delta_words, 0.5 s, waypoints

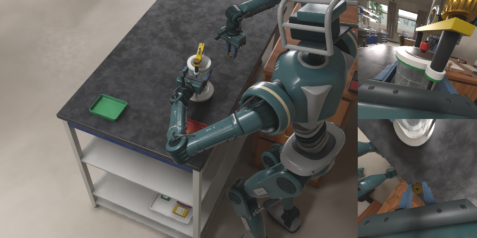R 201 1261 1463, 1 100 0, -67 0 74, 25. L 56 1267 1374, 42 -2 91, 91 0 -42, 89. Base. Camera 1415, -2 76 65, 100 3 0

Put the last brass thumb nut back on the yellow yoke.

R left 49 up 108 near 12 ccw 43 close 8 L down 1 tipaway 0 close 9 B500500500
